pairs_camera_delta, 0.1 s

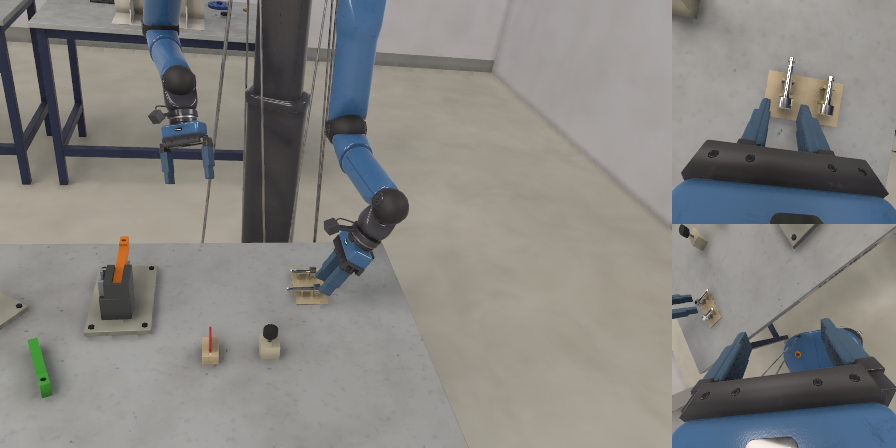R -343 -111 1360, 10 99 1, -96 10 28, 94. L -23 125 1252, -60 72 36, -18 -56 81, 37. Base. Camera 827, 13 -83 -54

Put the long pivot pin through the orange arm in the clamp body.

R: position x=+0 y=+0 z=+0 | L: position x=-5 y=+10 z=+7 rotation rx=-0.1 ry=-0.2 rz=-0.1 | base forward=+0 left=+0 turn_left=+0.0
